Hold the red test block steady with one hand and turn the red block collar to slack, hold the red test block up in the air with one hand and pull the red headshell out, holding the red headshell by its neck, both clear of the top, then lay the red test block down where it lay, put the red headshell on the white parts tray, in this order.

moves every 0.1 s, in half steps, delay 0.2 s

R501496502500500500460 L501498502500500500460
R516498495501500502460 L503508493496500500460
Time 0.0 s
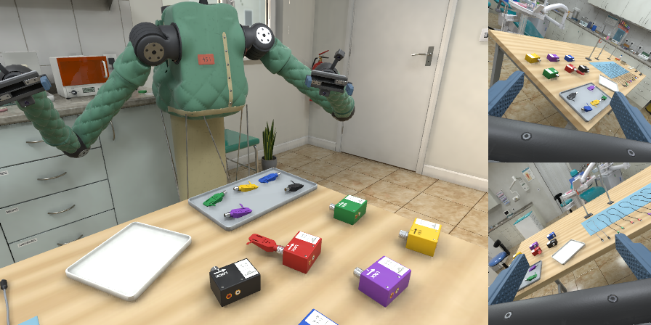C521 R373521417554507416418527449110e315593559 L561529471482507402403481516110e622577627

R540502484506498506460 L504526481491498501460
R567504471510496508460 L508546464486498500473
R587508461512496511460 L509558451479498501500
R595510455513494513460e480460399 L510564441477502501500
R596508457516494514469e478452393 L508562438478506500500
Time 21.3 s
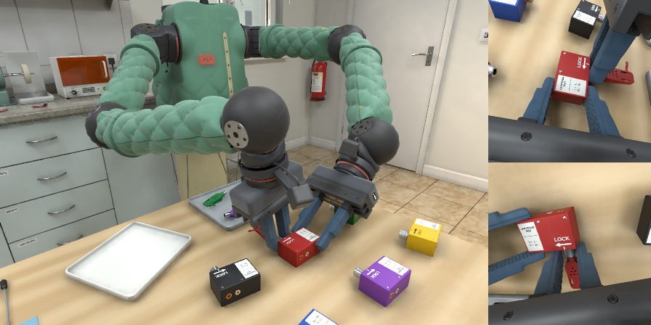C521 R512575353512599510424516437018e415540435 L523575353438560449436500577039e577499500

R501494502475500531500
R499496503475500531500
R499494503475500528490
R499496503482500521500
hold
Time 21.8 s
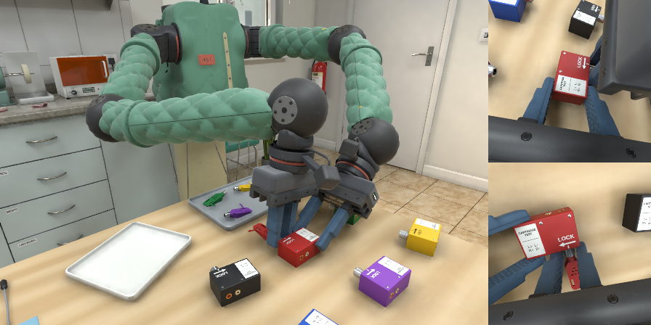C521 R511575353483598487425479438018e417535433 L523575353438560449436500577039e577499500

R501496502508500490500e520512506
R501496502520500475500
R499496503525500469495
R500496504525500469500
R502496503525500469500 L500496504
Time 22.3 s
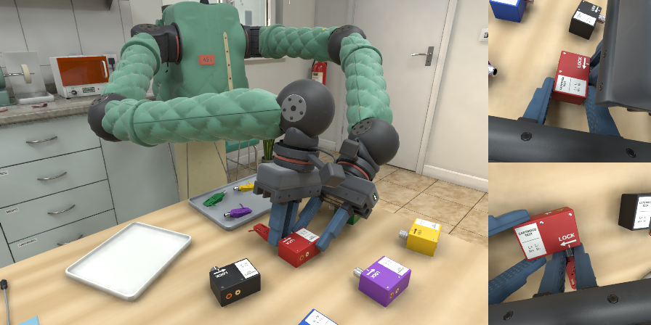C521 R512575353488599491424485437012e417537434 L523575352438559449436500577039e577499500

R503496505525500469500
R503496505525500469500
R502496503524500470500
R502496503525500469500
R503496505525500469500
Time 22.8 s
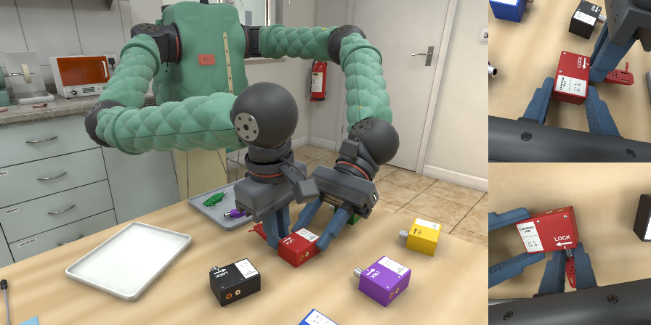C521 R512575353516598515425522438012e415541435 L523575352438560449436500577039e577499500

R503496505524500470500
R502496503523500469500
R500496504524500468500
R500496504524500470500
R500498504516500480500
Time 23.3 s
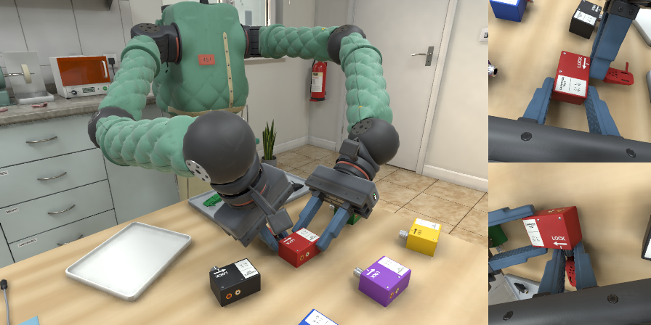C521 R512575353543583536436556447013e415546437 L524575352439560449436500577039e577499500

R503498505506500491500
hold
R502498503500500500500
hold
hold
R500496504500500500510
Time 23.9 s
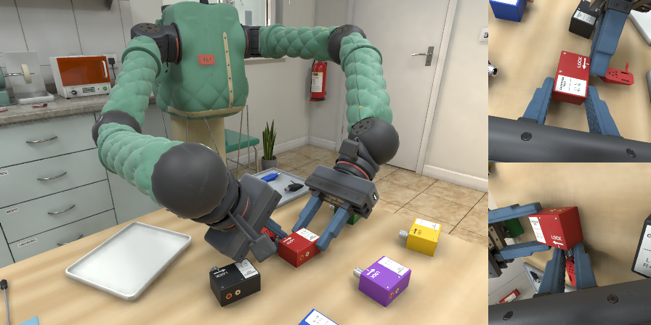C521 R512575353553572544445569454012e417547438 L524575352439560449436500577039e577499500

R500496504500500500506
hold
R499496503
R494484499e529486498 L500490504
R485460495 L499478506
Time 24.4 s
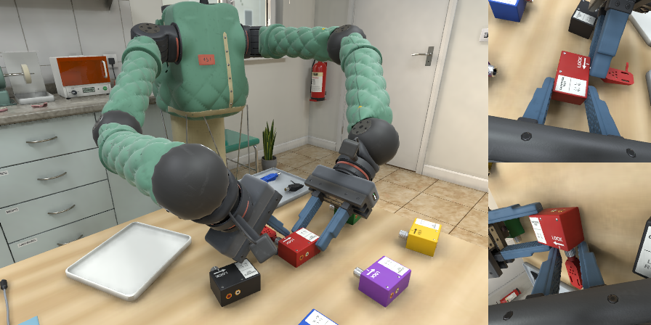C521 R512575353553572545445569454018e417547438 L523575353438560449436500577039e577499500

R479438497506502494505 L499462510498502504500
R476426504514504484500 L500444514494506506500e496504498
R482428512518506476500 L501438516492506510500
R489440519516508478500 L497440514491508513500
R492454522516510480500 L500454514490510514500
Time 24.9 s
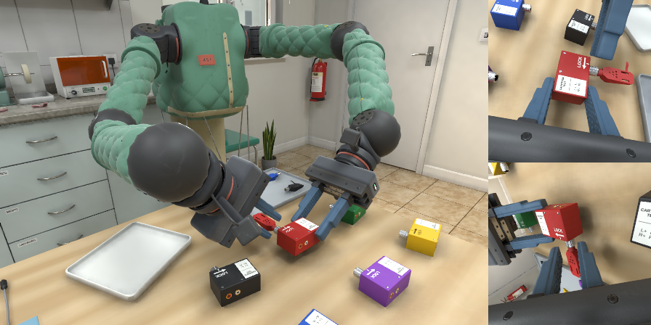C521 R508563353559565548449576460023e413546437 L523567354435557449438500578039e582494503

R495462522516510480500 L499460513489510516500
R495468525515510479500 L499466513488508518500
R493474526515510479500 L498472516488508515500
R494482523515508476500 L495480515490508511500
R492490522518504472500e517542522 L498484516494506509500
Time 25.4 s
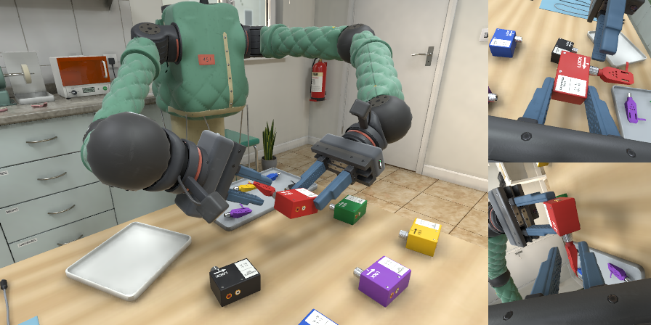C521 R505552358574545549462589475023e406556442 L522557357425543450444499583039e588501507

R495496518515502476500 L499490513497504507500
hold
R499496506502500496500 L499494503498500501500
hold
hold
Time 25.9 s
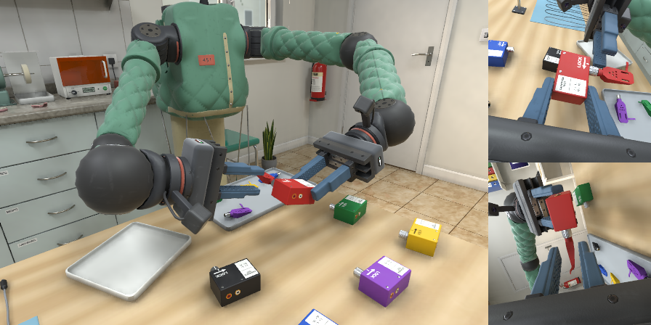C521 R504551361582526551477596487023e406564446 L522554359421537451448499585039e590504508

R501496502
R505496504
R519500514498502501500
R534504523
R530504521498502501500
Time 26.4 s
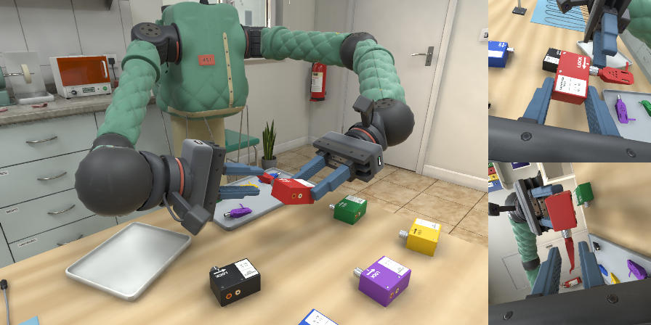C521 R505551362582526551478597487023e407565446 L522554359421537451447500585039e590504508

R518500512
R506500506
hold
R500496504500500500477
hold
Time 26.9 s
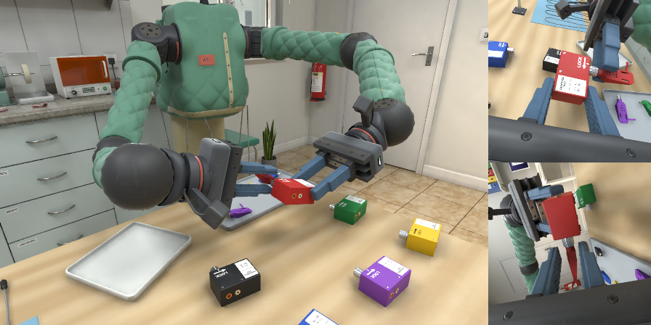C521 R510552365582527550477596486023e408567448 L522554359421537451447500585039e590504508

hold
hold
R502496503
hold
hold
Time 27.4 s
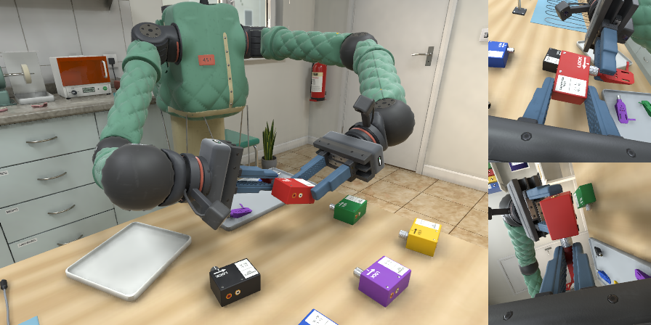C521 R510552365582527550477596486010e408567448 L522554359421537451447500585039e590504508

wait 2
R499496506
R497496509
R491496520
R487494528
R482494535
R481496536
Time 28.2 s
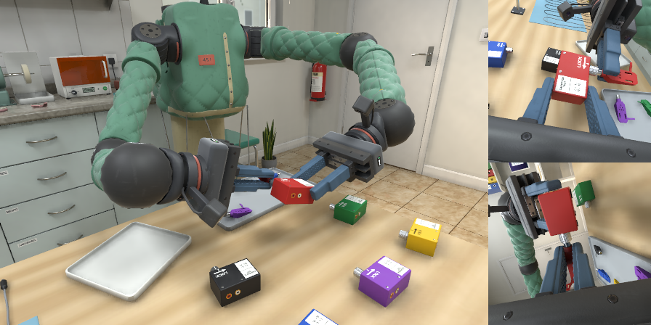C521 R508552368583527549477596486010e405570449 L522554359421537451448500585039e590504508

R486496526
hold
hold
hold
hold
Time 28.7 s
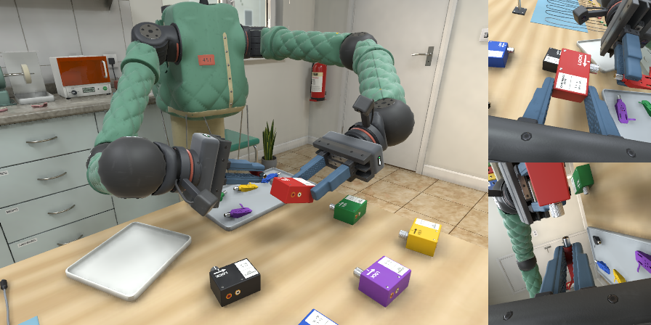C521 R505552373582527550477596486010e400573452 L522554359421537451447500585039e590504508

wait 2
R499496503
hold
R499496503
R499496503
hold
R496496500498500504500 L500500500502496499500
R485494495492500510500 L501510494506486494500
R473492491489500516500e495472482 L500518488508480490500
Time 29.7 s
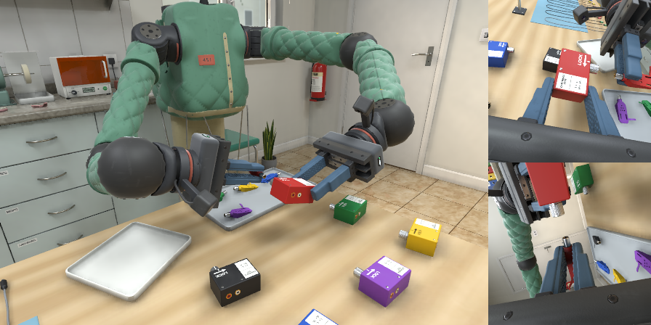C521 R505552373582527550477596486010e400573451 L522555359421537451447500585039e590504508

R462492486486500523500e489464479 L502522484510476489500
R459494484483500525500 L502528484511474488500
R458496482481500526500 L506528484511472488500
R458498482482500528500 L506532484511472488500
R458500482482500528500 L502538484513474487500
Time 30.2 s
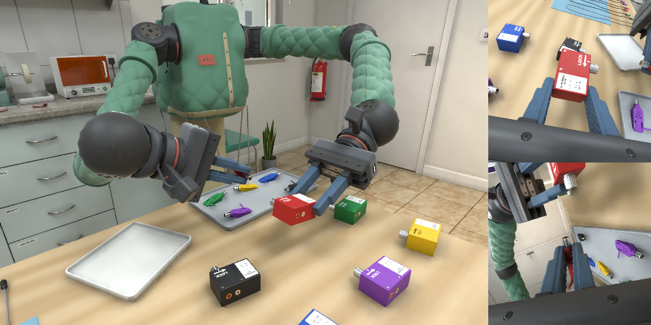C521 R496552369576547545460588475010e392565447 L522562355436548440431498573039e587494506

R458500482481500526500 L502540489511478488500
R458502482481500526500 L503536493506484491500
R459502484482500528500 L503528498502490496500
R459504484482500528500 L503518501
R456506483482500528500e478454484 L502506503500498500500
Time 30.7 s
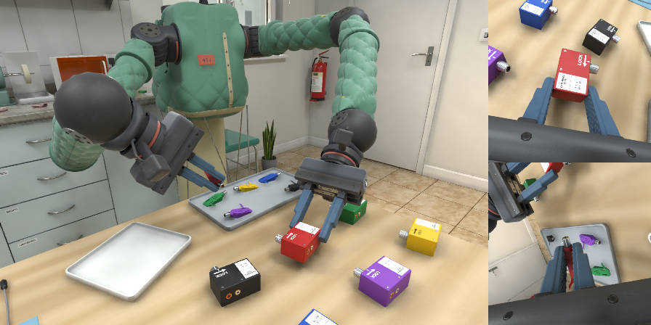C521 R485553363561571536440571462010e384555443 L523573351454559434418500557039e577487501

R455508482481500526500e474452486
R454510480481502526500e482462488 L498494504500500500526
R455514482483500525500
R458516482484500527500
R456516480482500528500
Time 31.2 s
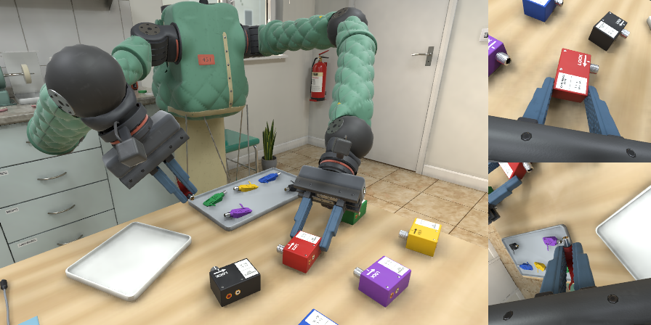C521 R473557358541589522425546453010e375545441 L523575351455560434417500556039e576487500

R458518482481500526500 L505492508
R455520482483500525500 L511484517
R455520482483500525500 L521462532e514484507
R455524482482500528500 L530436547e530456521
R461522484485500524500 L535416551e535442528
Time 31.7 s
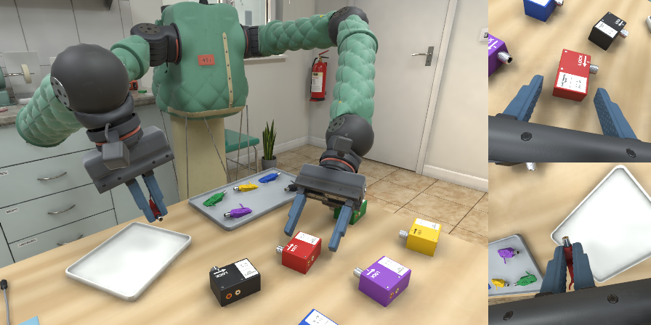C521 R461563352518598508417519447010e369539440 L525573353454560434417499556065e580483502

R472516490489500516500 L530414547
R484508494492500510500 L521432532
L508466516
R498500501
hold
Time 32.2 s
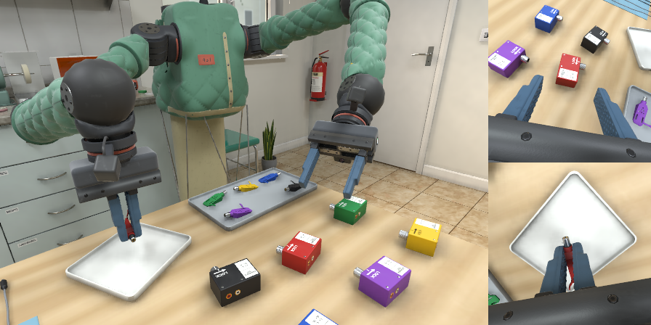C521 R453568348502600497416500446010e367538441 L532555363455559433417500556065e589466511

hold
hold
R500492504
R502494503 L499494503
R502494503
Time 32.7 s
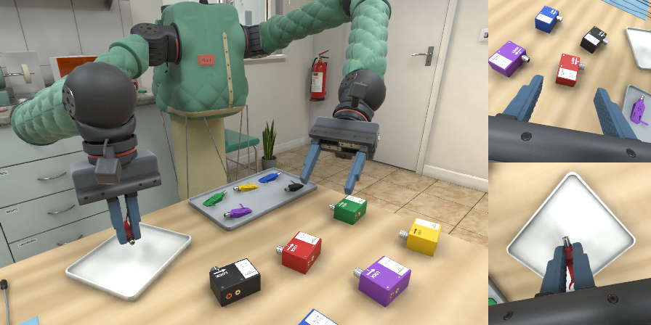C521 R453568348502600497416500446010e367538441 L532555363455560434417499556065e589466511

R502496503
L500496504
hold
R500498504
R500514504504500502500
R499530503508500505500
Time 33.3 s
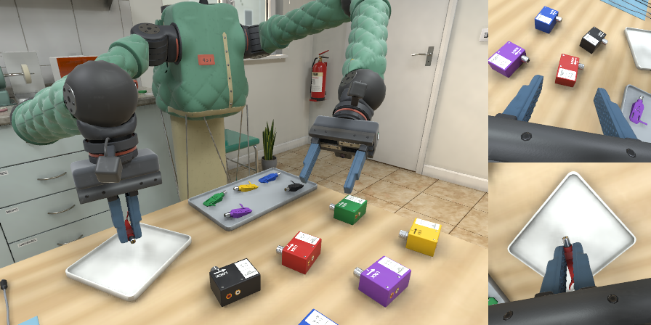C521 R453568348502600497416500446010e367538441 L532554363454560434417499556065e589466511

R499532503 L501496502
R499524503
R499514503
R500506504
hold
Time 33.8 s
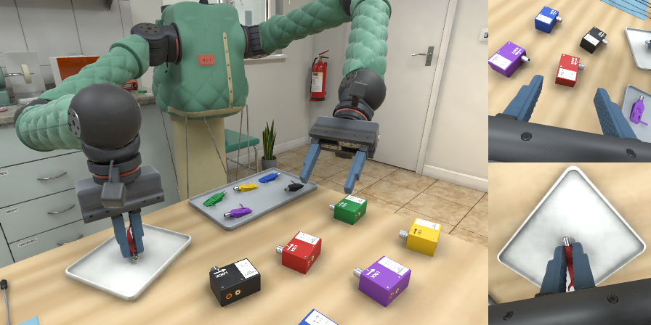C521 R453576348500600501416500446010e368540441 L532554363454560434417499556065e589466511

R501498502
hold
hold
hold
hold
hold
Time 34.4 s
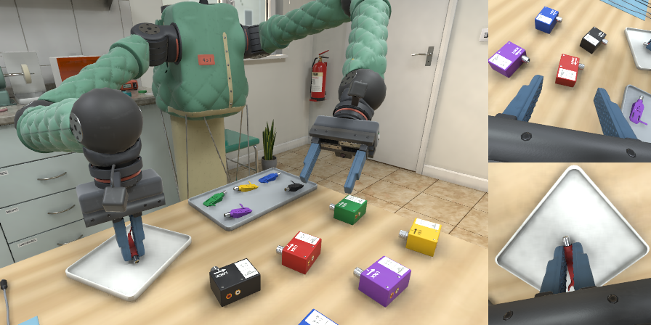C521 R453576348500600501416500446010e368540441 L532554363454560434417499556065e589466511

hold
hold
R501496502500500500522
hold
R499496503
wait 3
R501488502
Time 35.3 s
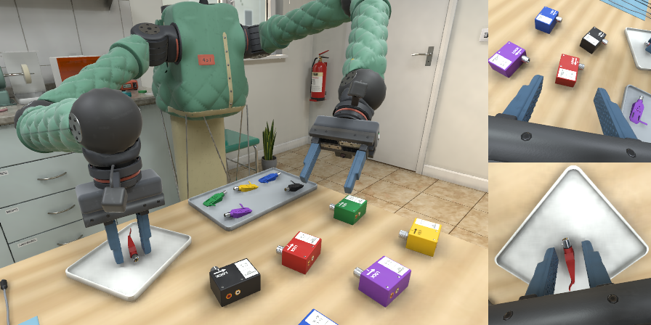C521 R453576348500600501416500446032e368540441 L532554363454560434417499556065e589466511

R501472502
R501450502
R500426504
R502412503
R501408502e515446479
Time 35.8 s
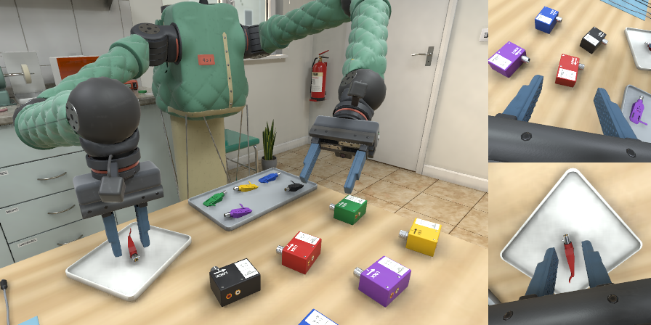C521 R453570348500600501416500446032e368537440 L532554363454560434417499556065e589466511

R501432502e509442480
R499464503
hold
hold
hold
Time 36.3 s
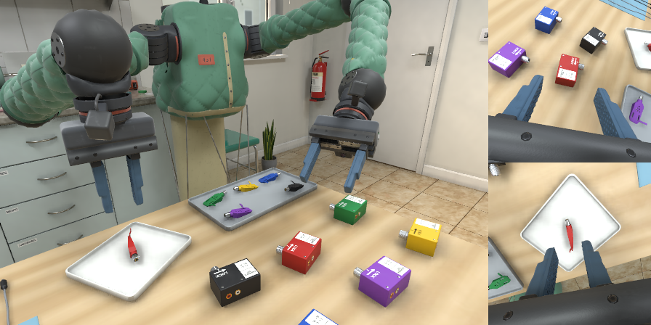C521 R453554348500600501416500446032e367527437 L532554363454559434417499556065e589466511

hold
hold
hold
hold
hold
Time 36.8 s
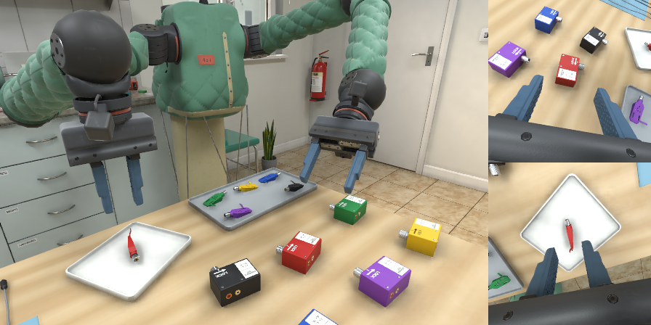C521 R453554348500600501416500446032e367527437 L532554363454560434417499556065e589466511

hold
hold
hold
hold
hold
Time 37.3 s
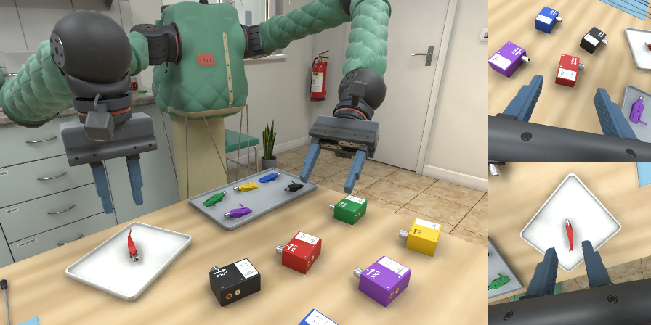C521 R453554348500600501416500446032e367527437 L532554363454560434417499556065e589466511

done
